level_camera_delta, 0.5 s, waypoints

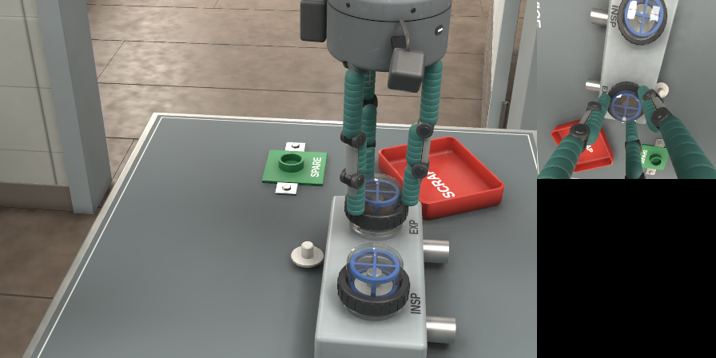R 94 415 634, 0 100 0, -71 0 -70, 45. Camera 505, -1 54 84, 100 2 0

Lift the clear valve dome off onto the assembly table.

R500496500500500500490
